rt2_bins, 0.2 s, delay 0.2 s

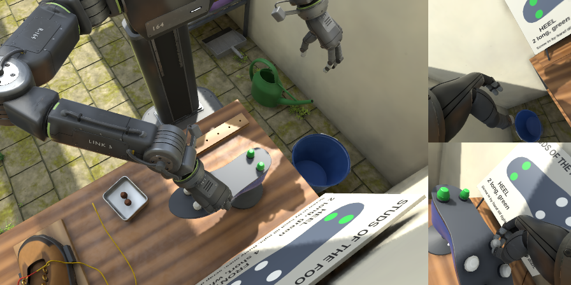R 591 -165 194, -2 -1 -100, 90 44 -2, 10, tips 11 29 103, 20 53 105, 4 50 104, -8 34 51, -18 33 46. L 450 206 286, 0 0 -100, -95 -32 0, 53, tips 13 -7 104, 20 -72 106, 5 -72 105, -8 -34 55, -18 -33 50. Base. Camera 762 -246 864, -39 20 -90, 52 86 -4

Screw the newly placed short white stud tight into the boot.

0 128 128 128 127 128 44 255 129 126 130 128 129 129 128 129 129 128 129 127 128 128 127 128 128 128 128 128 128 88 128 128 128 128 128 128 128 128 128 128 128 128 128 128 128 128 128 128
